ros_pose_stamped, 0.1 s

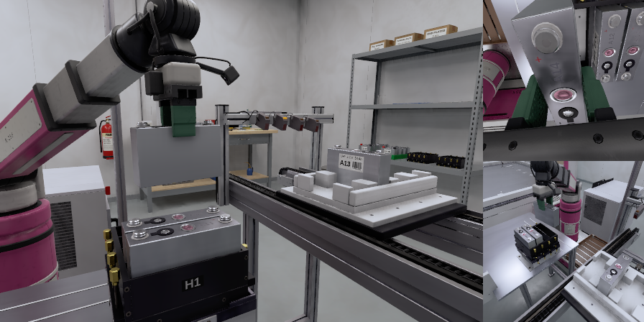R 310 -567 1043, 2 -2 -100, 9 -100 2, 40. Camera 169 -1057 1071, 47 87 -16, 88 -48 0
pose: {position: {x: 0.3096, y: -0.5667, z: 1.0435}, orientation: {x: 0.999, y: 0.045, z: 0.008, w: 0.010}}
gripper: {position: 0.0398}

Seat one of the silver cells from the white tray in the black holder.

pose: {position: {x: 0.2809, y: -0.5640, z: 1.0261}, orientation: {x: 1.000, y: 0.006, z: 0.006, w: 0.005}}
gripper: {position: 0.0298}
